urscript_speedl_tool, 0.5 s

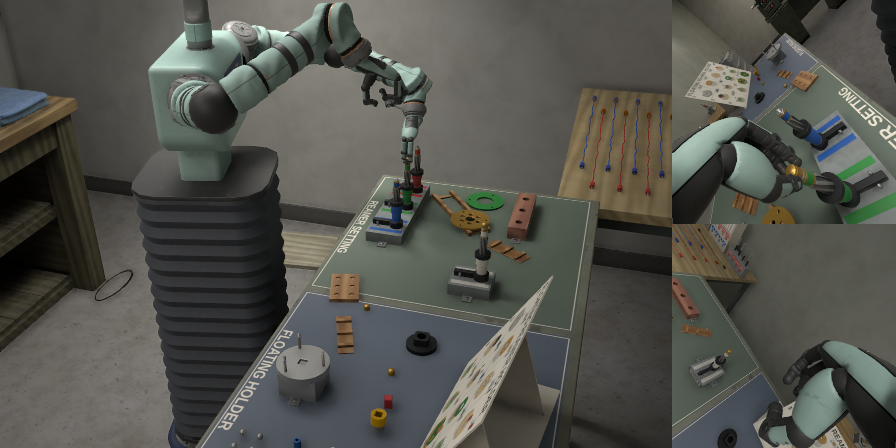R 80 559 1482, 0 100 0, 100 0 -9, 14, tips 14 21 91, 14 58 92, 5 36 62. L 168 873 1920, 0 100 0, 14 0 99, 5, tips 11 -30 104, 22 -47 106, 5 -47 105. Base. Camera 1952, -2 49 87, 100 3 0

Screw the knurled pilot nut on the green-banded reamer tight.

speedl(in_tool([-0.003, 0.001, 0.001, 0.00, 0.00, 0.00]), a=5) # right
rq_move(209) # right
set_thumb([0.000, 0.000, 0.000]) # right
set_index([0.000, 0.000, 0.000]) # right
set_middle([0.000, 0.000, 0.000]) # right
speedl(in_tool([-0.002, -0.001, -0.002, 0.02, 0.00, 0.91]), a=5) # left
rq_move(255) # left
set_thumb([0.002, 0.000, -0.001]) # left
set_index([0.000, 0.000, 0.000]) # left
set_middle([0.000, 0.000, 0.000]) # left
set_base([0.000, 0.000, 0.000])
